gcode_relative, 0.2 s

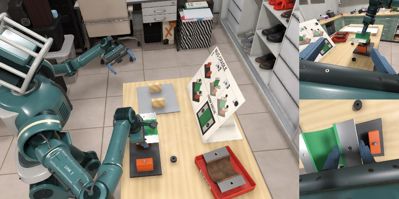R 406 -263 143, 33 7 -94, -33 -92 -19, 44. L 467 124 264, 11 -99 -7, -94 -8 -33, 110. Base. Camera 207 -893 997, 25 68 -69, 91 -41 -6

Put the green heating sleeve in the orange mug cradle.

T1 G91 G1 X-20.6 Y-30.4 Z0.1 A-0.1 B-0.1 C-0.4 S34.4
